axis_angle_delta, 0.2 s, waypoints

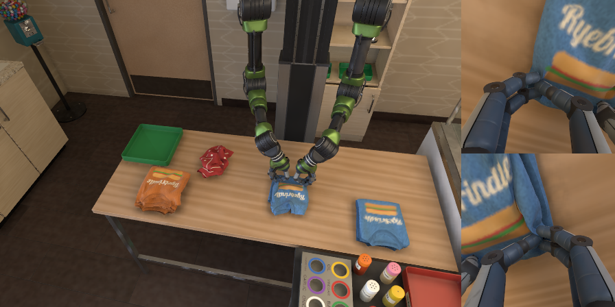R 429 -56 32, 0 -1 -100, -28 -96 1, 0, tips 0 -6 141, 12 6 144, -12 6 144. L 430 63 33, -1 1 -100, 27 -96 -2, 0, tips 0 4 141, 12 -6 144, -12 0 142. Base. Camera 1347 -18 1190, -66 -19 -73, -21 98 -6

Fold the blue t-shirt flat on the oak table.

right position: 0.1 0.0 1.3; rotation: -0.34 0.45 -0.83 0.1; thumb: 0.0 2.0 -1.2; index: 0.0 -1.6 -0.8; middle: 0.0 -1.6 -0.8
left position: 0.1 0.1 1.3; rotation: 0.69 0.71 0.16 0.1; thumb: 0.0 -2.0 -1.3; index: 0.0 1.8 -0.9; middle: 0.0 1.1 -0.6
base: 0.0 0.0 0.0
